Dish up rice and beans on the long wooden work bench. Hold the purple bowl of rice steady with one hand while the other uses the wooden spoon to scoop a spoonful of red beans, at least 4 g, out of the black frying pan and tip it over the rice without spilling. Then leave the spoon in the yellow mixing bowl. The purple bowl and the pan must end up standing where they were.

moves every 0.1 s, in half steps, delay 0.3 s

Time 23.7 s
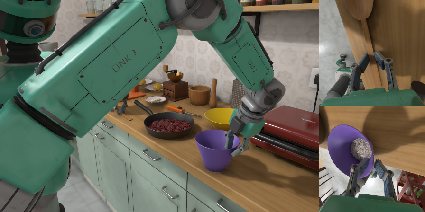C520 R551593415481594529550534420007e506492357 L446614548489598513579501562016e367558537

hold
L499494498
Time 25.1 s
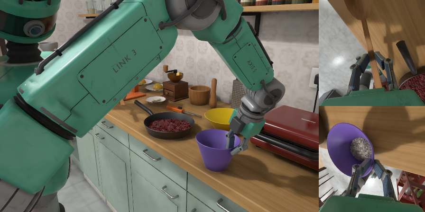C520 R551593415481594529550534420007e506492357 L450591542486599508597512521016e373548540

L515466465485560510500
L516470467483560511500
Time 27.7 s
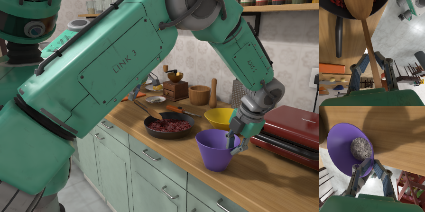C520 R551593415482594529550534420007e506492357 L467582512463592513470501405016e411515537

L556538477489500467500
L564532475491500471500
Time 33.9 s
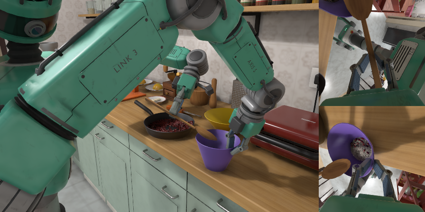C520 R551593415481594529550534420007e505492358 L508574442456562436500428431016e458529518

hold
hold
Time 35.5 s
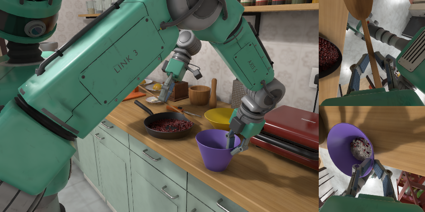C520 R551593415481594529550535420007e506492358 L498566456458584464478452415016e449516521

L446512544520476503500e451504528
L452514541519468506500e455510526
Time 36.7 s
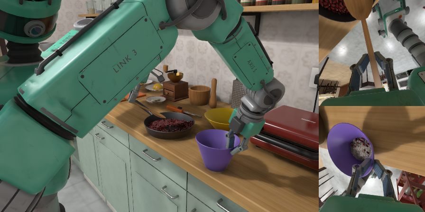C520 R551593415482594529550534420007e506492357 L469577484463592489522497403016e418515535

L525558505506500477500e501522506
L541548510509500470500e503520505
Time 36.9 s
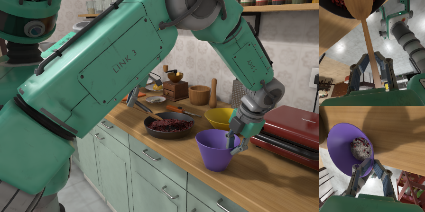C520 R551593415482594529550534420007e506492357 L467583487463592489529501404016e416517536

L550540514510500468500e503520505
L560532516507500471500
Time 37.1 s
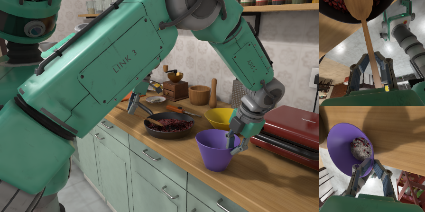C520 R551593415481594529550534420007e506492357 L468590487466594491529501404016e417519537

L563526516507500476500
L560518516506500481500
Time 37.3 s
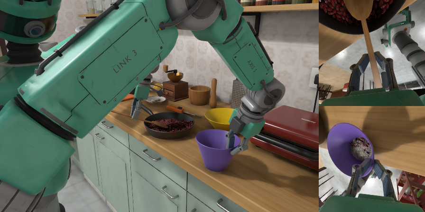C520 R551593415481594529550535420007e506492357 L472596488476597494529501404016e417521537

L551510511504500486500
L535504506502500490500
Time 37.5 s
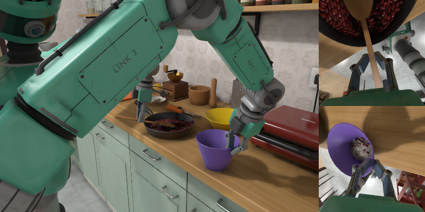C520 R551593415481594529550534420007e506492357 L478600490486599496530501404016e418523538

L517500502502500492500
L500496500
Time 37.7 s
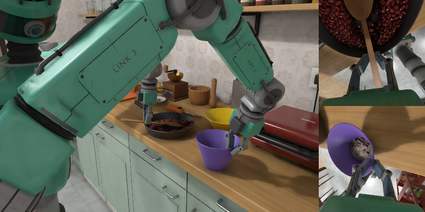C520 R551593415481594529550534420007e506492357 L485602492492600499529501404016e421523537

L488492495502500495500
L486492494503500489500
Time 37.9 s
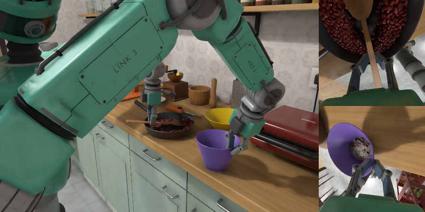C520 R551593415481594529550535420007e506492357 L488603493495600499530501404016e423523536

L487492493505500484500
L488492495506500481500
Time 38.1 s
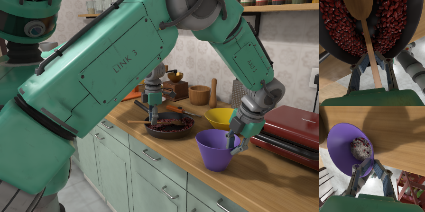C520 R551593415481594529550535420007e506492357 L489603494497600500530501404016e422523536

L491492496507500478500e469512510
L494488497507500478500e468518512
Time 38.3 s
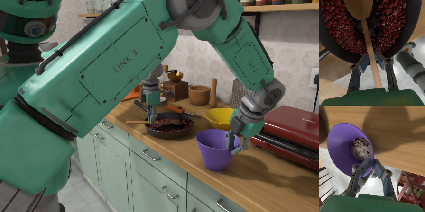C520 R551593415481594529550535420007e506492357 L488603493501600501529501404016e420523537

L495482496505500479500e472512508
L495472496504500486500e478500505
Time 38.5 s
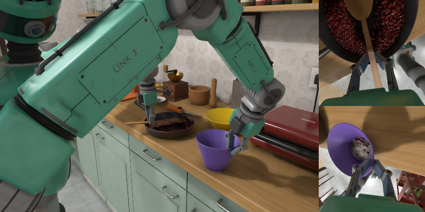C520 R551593415481594529550534420007e506492357 L487603493508600503530501404016e417523538

L496464497504500491500
L498462496
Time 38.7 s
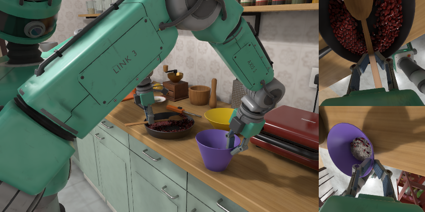C520 R551593415481594529550535420007e506492357 L487602493514599505530501405016e414525539

L498468496
L498480496
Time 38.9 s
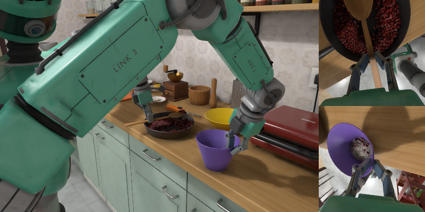C520 R551593415482594529550534420007e506492357 L486600493521597507530501405016e411525540

hold
hold
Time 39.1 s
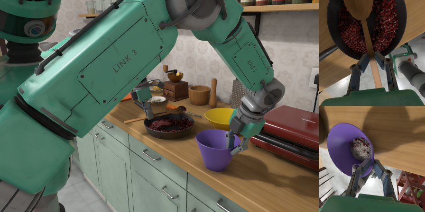C520 R551593415482594529550535420007e506492357 L486596493523597508530501405016e409524539

hold
hold
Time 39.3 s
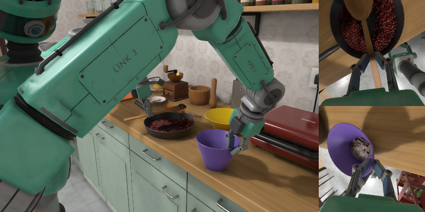C520 R551593415482594529550535420007e506492357 L486594493523597508530501405016e409523539

hold
hold
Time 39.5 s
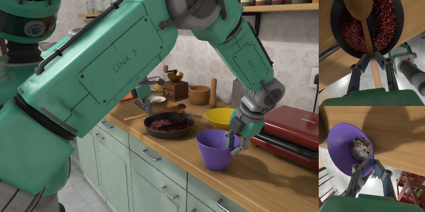C520 R551593415482594529550535420007e506492357 L486594493523597508530501405016e409523539

hold
hold
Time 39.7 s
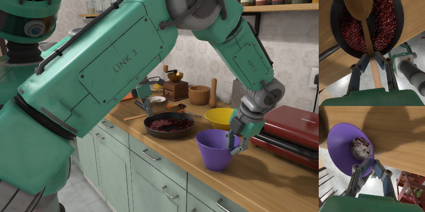C520 R551593415481594529550535420007e506492357 L486594493523597508530501405016e409523539

L499494494499502498500
L501492488499506498500
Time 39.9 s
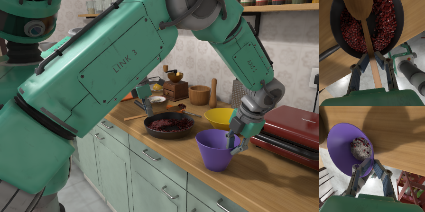C520 R551593415481594529550535420007e506492357 L486594493523597508530501405016e409523539

L504486478500510500500
L506482468500514500500
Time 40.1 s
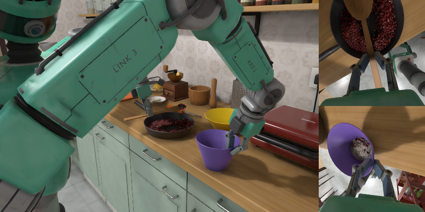C520 R551593415481594529550535420007e506492357 L486594492523597508530501405016e409523539

L510478459500518500500
L510476451500520500500
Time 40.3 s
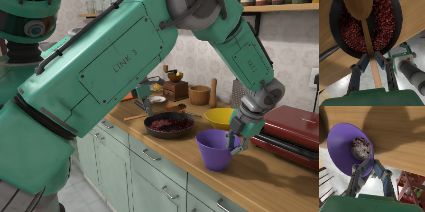C520 R551593415482594529550535420007e506492357 L486593492523597507528500404016e409523539

L514476445500524500500
L515478442500526500500e543482482
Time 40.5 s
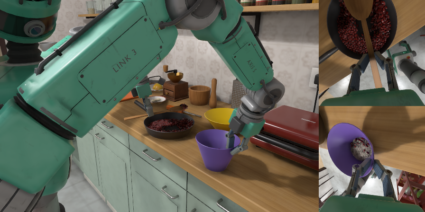C520 R551593415482594529550534420007e506492357 L487592489523597506524501403016e411521538

L517482443500526500500e543488484
L517488443499526498500
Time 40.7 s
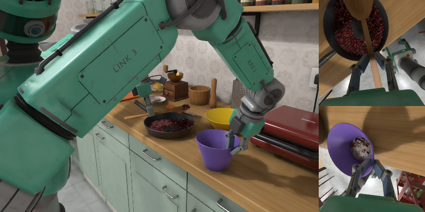C520 R551593415481594529550534420007e506492357 L488590484524597505516501401016e415519537

L519492442499526498500
L521494441500526500500
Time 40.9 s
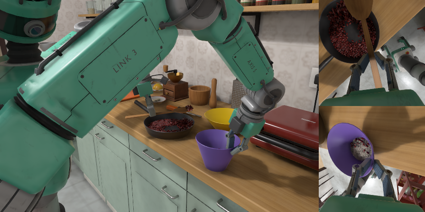C520 R551593415482594529550535420007e506492357 L490588478524597503507501400016e419516535

L523494440500526500500
L525496439500528500500e552496475
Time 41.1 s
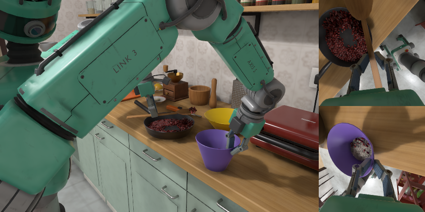C520 R551593415481594529550535420007e506492357 L492587473524597500498501400016e424515533

L525496439500528500500
L525496441500526500500
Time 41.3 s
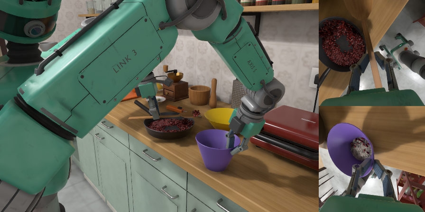C520 R551593415482594529550534420007e506492357 L494587467524597498488501401016e429512530

L525494441500526500500
L525494444498524501500
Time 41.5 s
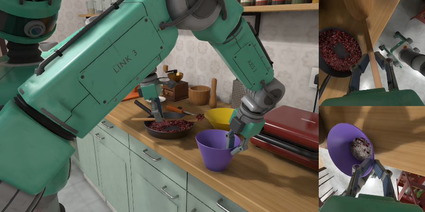C520 R551593415481594529550535420007e506492357 L497586461523597496478501402016e435511527

L522494452496520502500e540510477
L517494459494514506500
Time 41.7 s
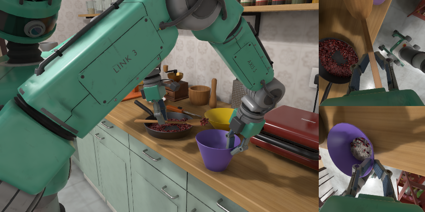C520 R551593415481594529550534420007e506492357 L499586456522597494471501404016e441510524

L511490469490510512500
L505488479488504515500
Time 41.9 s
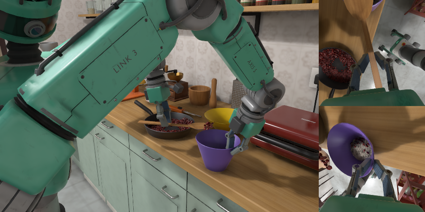C520 R551593415481594529550534420007e506492357 L503586449521597492461501408016e445509520

L500486487484498522500
L497484490481494528500
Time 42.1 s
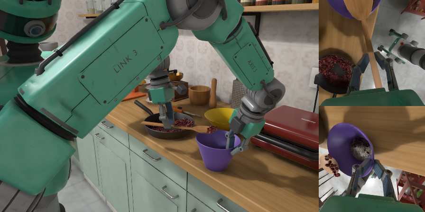C520 R551593415481594529550535420007e506492358 L505586446520598490456499410016e449511518

L496480493478494532500
L497480495478494532500e512536505
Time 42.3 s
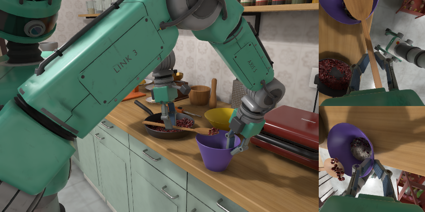C520 R551593415481594529550535420007e506492358 L506585443513598484454492412016e451512518

L499480494478494532500e514538504
L500482496478494532500e516536501
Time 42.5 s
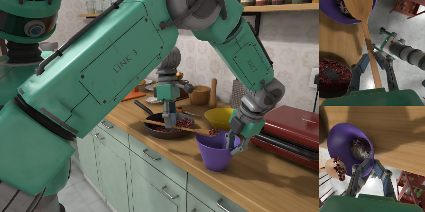C520 R551593415482594529550534420007e505492358 L506584442506598480456484412016e451514518

L502480495478494532500e517532498
L503482496478494532500e519534497
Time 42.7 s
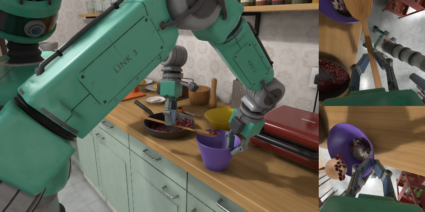C520 R551593415482594529550534420007e505492358 L506582442493595470462470413016e452517519

L504482495480494531500e520534494
L505482497480494531500
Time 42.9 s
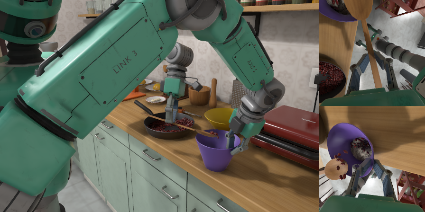C520 R551593415482594529550534420007e505492358 L506580442483591462468459415016e453520519

L504482498479494529500
L504482500479494529500
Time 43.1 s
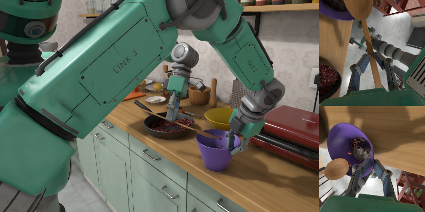C520 R551593415482594529550534420007e505492358 L506578441474585455475449418016e455523519

L504486500484494525500
L504490498488496520500
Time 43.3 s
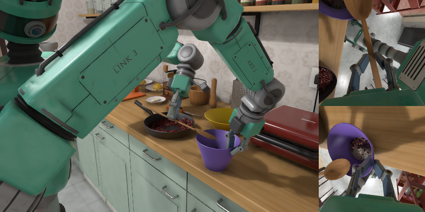C520 R551593415482594529550534420007e505492358 L507577441465578448483440422016e457526518

L503492496491498514500
L501494497493498508500
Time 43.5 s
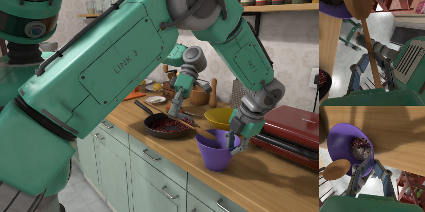C520 R551593415481594529550535420007e505492358 L508575442461572443489435425016e458529518

hold
hold
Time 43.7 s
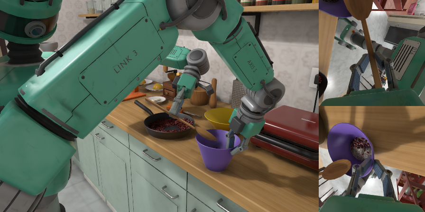C520 R551593415481594529550534420007e505492358 L508574442455564437498429430016e459531518

hold
R498498496500500500523 L502488508505502497500
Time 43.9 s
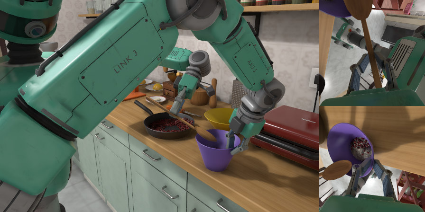C520 R551593415481594529550535420007e505492358 L509574442453560435500427432016e460532517

L506478520511504494500
L507468539517506489500
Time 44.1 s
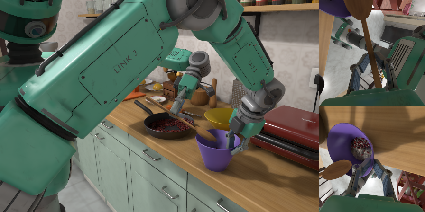C520 R551593415481594529550534420007e505492357 L509574442453560435501427432016e460533517

L505466556521506484500e487468505
L493472572527500483500e469466519
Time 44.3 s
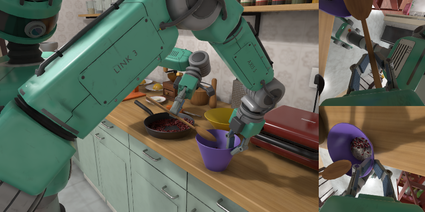C520 R551593415482594529550534420007e505492357 L509573443453561436500427431016e460532517

R497496499 L481482580531496486500e458468527
R497494499 L475492586532492488500e451472531
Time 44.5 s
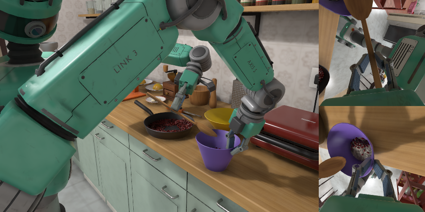C520 R551593415482594529550535420007e505492357 L510571446454566440496431427016e459528517

R500490496 L479496584532490488500e453476527
R503478489 L496506577530492489500
